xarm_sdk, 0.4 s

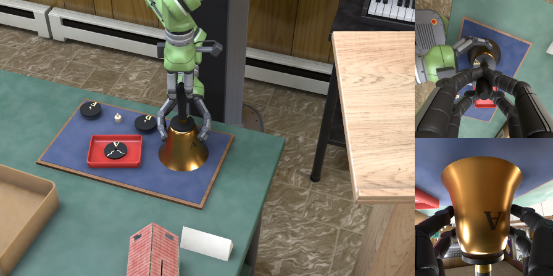R 595 -77 72, 81 -5 -58, 6 100 0, 79, tips 19 -49 147, 18 46 146, -18 40 147, -18 -43 147. L 595 -80 210, 0 0 -100, 100 -4 0, 0, tips 19 3 145, 18 -6 146, -18 -3 145, -18 6 145. Base. Camera 1614 -53 1065, -71 2 -70, 2 100 1
right.set_servo_cartesian([594.5, -77.5, 72.2, -179.8, 54.6, 176.6])
right.set_gripper_position(533)
right.move_thumb(18.6, -49.4, 146.7)
right.move_index(18.4, 45.7, 146.5)
right.move_middle(-18.4, 39.5, 146.7)
right.move_ring(-18.4, -43.2, 146.7)
left.set_servo_cartesian([594.7, -79.9, 209.9, -179.7, -0.1, 87.5])
left.set_gripper_position(0)
left.move_thumb(18.9, 2.6, 145.0)
left.move_index(18.4, -6.3, 145.7)
left.move_middle(-18.4, -3.3, 145.0)
left.move_ring(-18.4, 5.7, 145.4)
base.move(0.0, 0.0, 0.0)

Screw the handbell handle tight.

right.set_servo_cartesian([594.8, -77.4, 71.5, -179.7, 54.8, 176.8])
right.set_gripper_position(431)
right.move_thumb(18.6, -28.1, 145.7)
right.move_index(18.4, 11.0, 140.4)
right.move_middle(-18.4, 13.2, 141.5)
right.move_ring(-18.4, -12.2, 140.7)
left.set_servo_cartesian([595.1, -80.6, 211.0, -180.2, 0.2, 34.4])
left.move_thumb(18.7, -27.8, 123.2)
left.move_index(18.4, 37.8, 109.8)
left.move_middle(-18.4, 38.3, 110.2)
left.move_ring(-18.4, -37.3, 110.4)
